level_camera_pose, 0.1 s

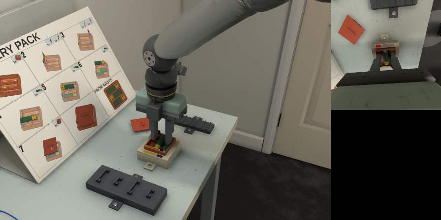R -10 537 667, 0 100 0, 90 0 -44, 28. Camera 1387, 0 57 82, 100 0 0
R497634417500600500590500456028

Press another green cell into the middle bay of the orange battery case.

R497633417500600500590500456028
